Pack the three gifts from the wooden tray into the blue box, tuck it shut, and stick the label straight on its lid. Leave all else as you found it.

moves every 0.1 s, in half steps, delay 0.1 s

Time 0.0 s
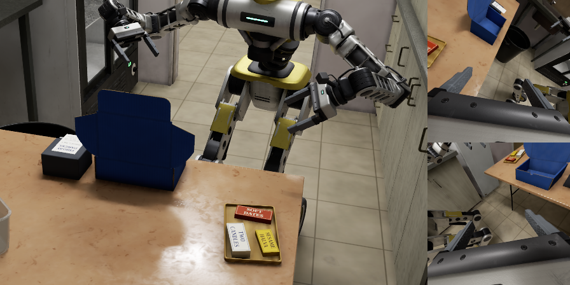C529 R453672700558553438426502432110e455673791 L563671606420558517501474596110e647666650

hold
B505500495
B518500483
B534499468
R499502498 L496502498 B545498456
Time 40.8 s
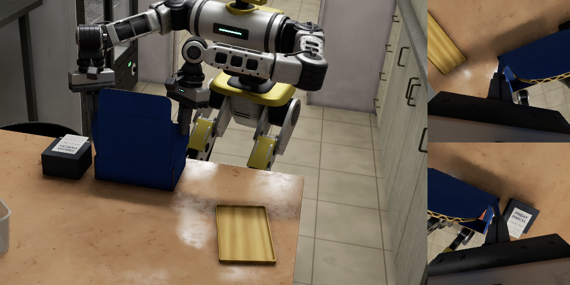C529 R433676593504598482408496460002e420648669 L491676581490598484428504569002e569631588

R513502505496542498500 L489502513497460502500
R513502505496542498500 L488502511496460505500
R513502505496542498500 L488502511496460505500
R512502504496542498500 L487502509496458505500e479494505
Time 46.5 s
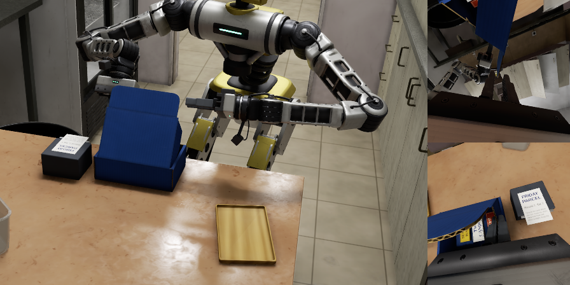C529 R440684603486575435403502522002e412663698 L493661597402503517484443420018e617665605

L464500508496502501500
L457500508494502502500
L461502508
L473502507496500501500
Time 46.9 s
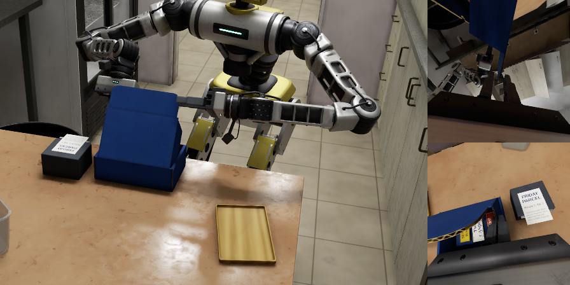C529 R440684603486575435403502522002e412663698 L486661599402503519483440422022e611665602

L487500502
hold
hold
hold
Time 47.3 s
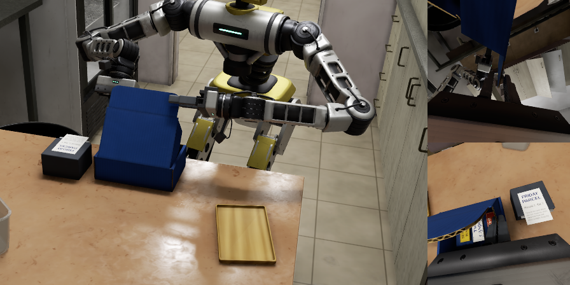C529 R440684603486575435403502522002e412663698 L482661599402503519483438423022e608665600

R500502500500500500514 L500500500500500500478
hold
hold
hold
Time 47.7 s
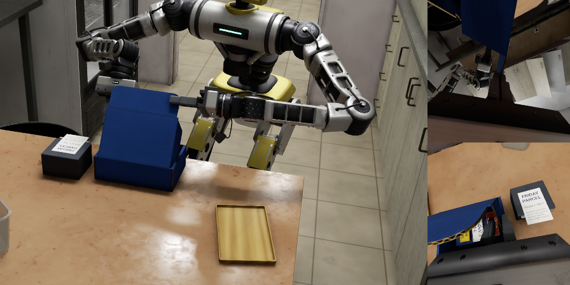C529 R440685603486575435403502522016e412663698 L482661599402503519484438423002e608665600

R501496502
R502490506
R503480515 L501504502496500501500
R506470525498502501500 L502506503490500503500
R492466530 L502510506479500505500
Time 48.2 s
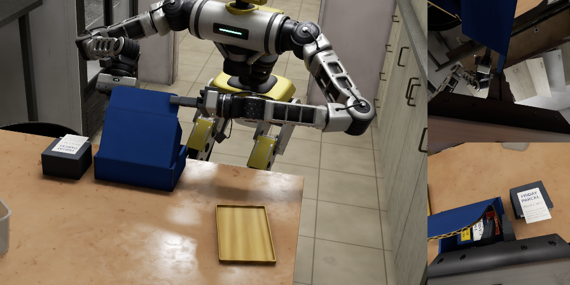C529 R441682605486575435403502522016e411662699 L482661600402503518484437424002e608665600

R466472532 L503516510464500508500
R455480530499494498500 L505520514455500510500
R461486525498482497500 L503522515451500510500
R475486520494474499500 L502522513448500513500
